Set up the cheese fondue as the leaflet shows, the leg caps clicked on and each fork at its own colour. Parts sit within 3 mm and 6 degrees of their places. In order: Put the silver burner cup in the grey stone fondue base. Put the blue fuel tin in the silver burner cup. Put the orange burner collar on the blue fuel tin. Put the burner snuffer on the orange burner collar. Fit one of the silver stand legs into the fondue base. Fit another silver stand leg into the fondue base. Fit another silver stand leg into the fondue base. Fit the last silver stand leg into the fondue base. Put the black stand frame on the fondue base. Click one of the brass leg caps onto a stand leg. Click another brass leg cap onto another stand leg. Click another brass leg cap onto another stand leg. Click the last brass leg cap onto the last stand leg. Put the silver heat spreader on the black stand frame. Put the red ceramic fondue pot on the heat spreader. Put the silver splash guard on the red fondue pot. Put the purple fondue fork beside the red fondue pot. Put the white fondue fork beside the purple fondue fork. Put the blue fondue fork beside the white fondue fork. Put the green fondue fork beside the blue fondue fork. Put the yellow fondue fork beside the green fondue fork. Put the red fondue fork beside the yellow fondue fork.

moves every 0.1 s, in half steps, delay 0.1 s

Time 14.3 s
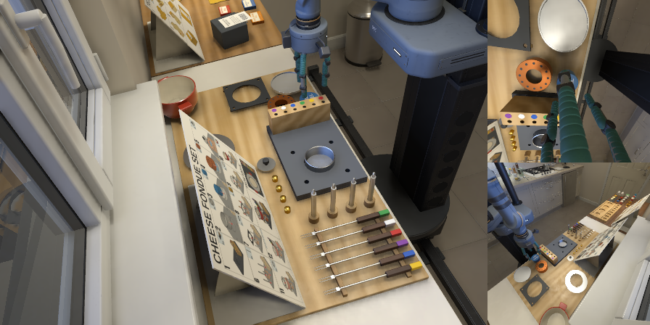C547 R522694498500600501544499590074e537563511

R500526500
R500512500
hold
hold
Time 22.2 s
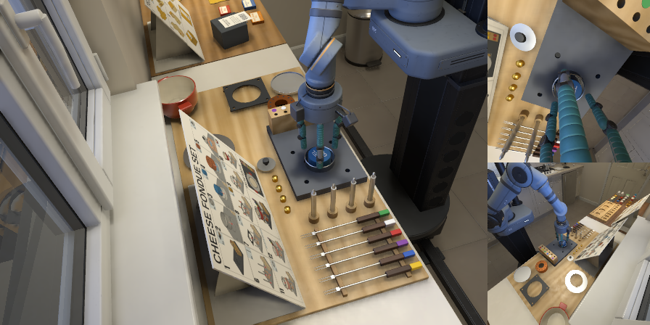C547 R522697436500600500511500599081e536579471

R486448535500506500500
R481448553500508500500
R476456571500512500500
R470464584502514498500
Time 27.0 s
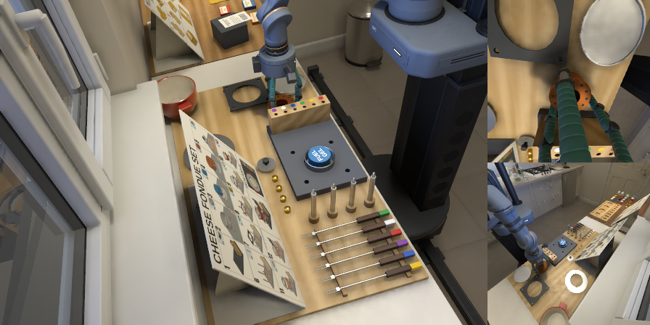C547 R500707496500600500544500590085e521579509

R500432500
R500416500
R502408498
R505416486502498498500
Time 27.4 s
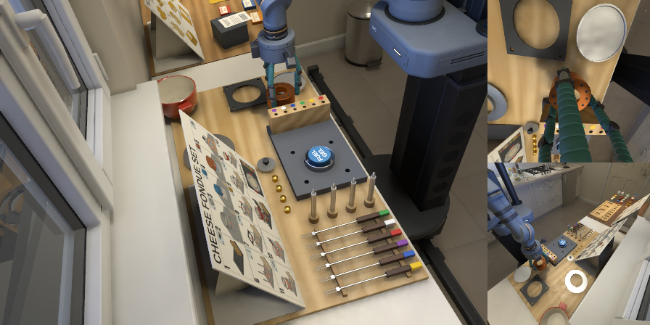C547 R500693496500600499544501590085e527570514

R510430467502494498500
R517452443502492500500
R526472425500488500500
R533486408500484500500
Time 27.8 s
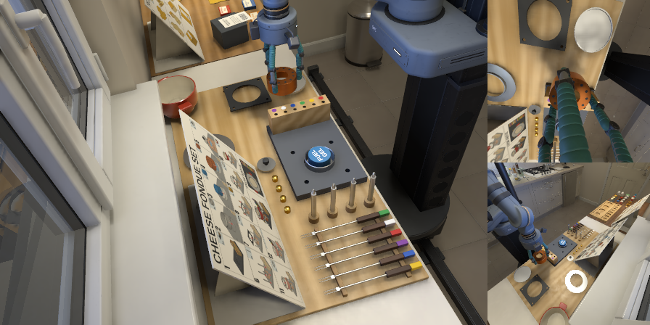C547 R503677489500600500541500591085e535562514

R537496398500484500500
R537508398500484500500e505520438
R535516400498484500500e503524436
R535524404498484500500
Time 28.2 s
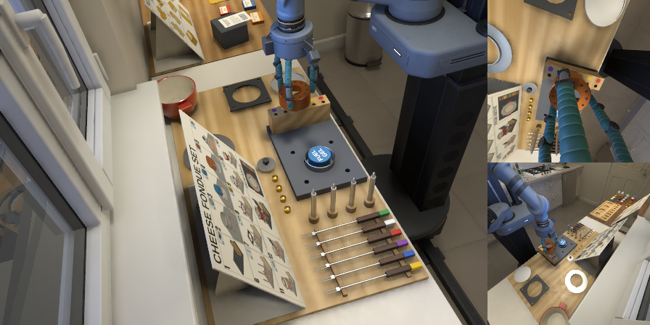C547 R510677468500600501529499596085e537564501

R535530402498484500500
R533538406498484498500
R530544416498486500500
R523546437498490500500
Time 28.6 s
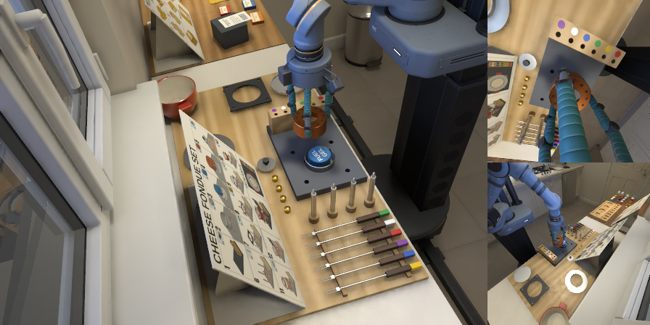C547 R518683447500600501518499598085e537570484

R516544455498492500500
R507534478
R502524494
R500512500
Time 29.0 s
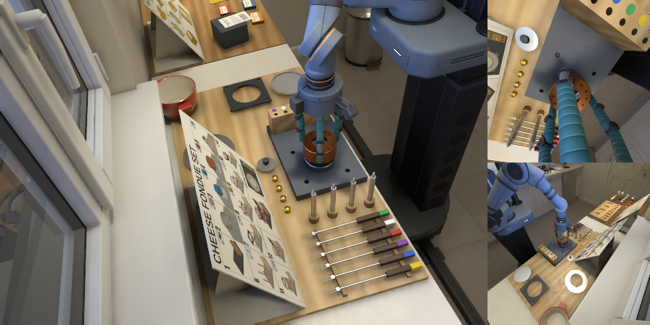C547 R522693436500600501512499599085e537577473

hold
hold
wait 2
R500500502
R500506500
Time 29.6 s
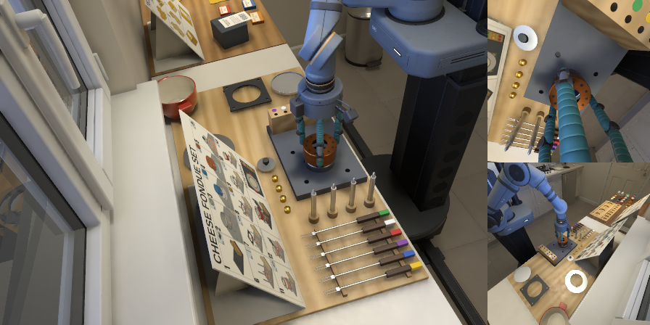C547 R522695436500600500512500599085e537578472

R502508500
R500510500
R500510500
R500510500
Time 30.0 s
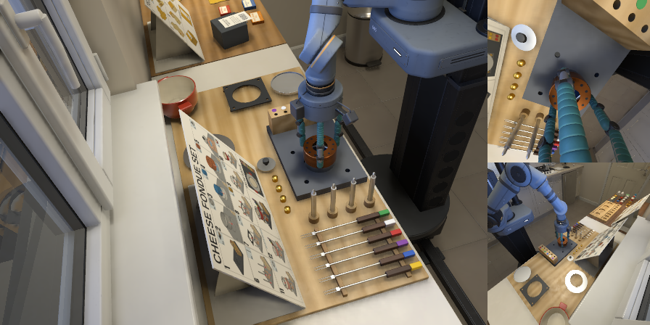C547 R522697436500600500512500599085e537579471

R500510500
R500510500
R500508500
R500510500
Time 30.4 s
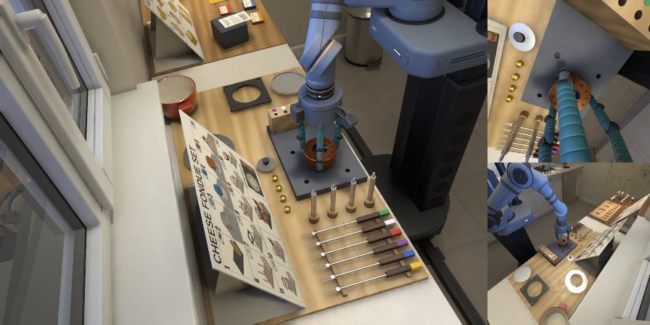C547 R522699436500600500512500599085e536580470

R500510500
R500508500
R500506500
hold
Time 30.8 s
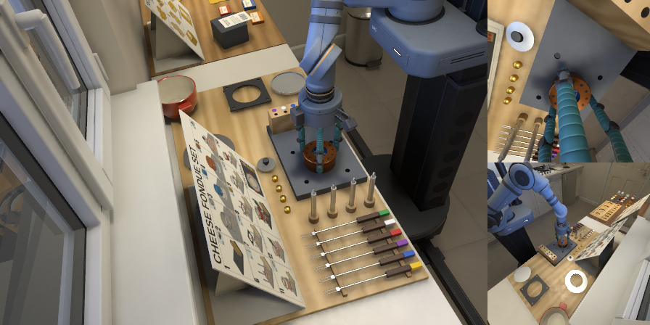C547 R522701436500600500512500599085e536582469

hold
R500498500
hold
hold
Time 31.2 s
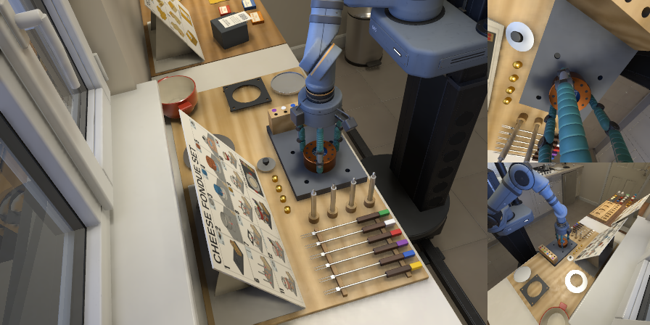C547 R522701436500600500512500599085e536582470

hold
R500500500500500500516
hold
hold
hold
